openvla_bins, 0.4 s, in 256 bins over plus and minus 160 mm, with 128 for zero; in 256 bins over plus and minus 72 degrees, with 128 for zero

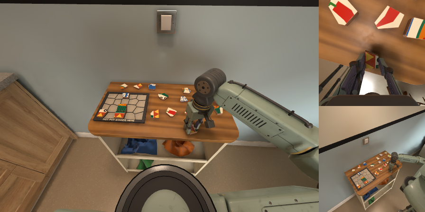R 149 93 539, -1 66 75, 97 -19 18, 36. Base. Camera 1341, 0 -66 -75

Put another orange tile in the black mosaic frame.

126 116 115 128 128 128 65 128 128 128
